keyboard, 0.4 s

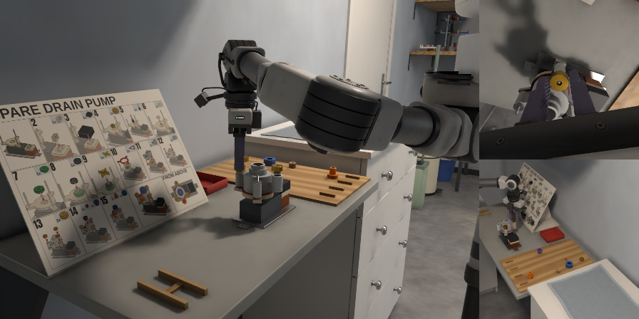R 1 240 887, -1 100 0, 0 0 100, 26. Base. Camera 363, 0 26 97, 100 -1 0

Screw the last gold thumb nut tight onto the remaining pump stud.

> r13 w1 z12
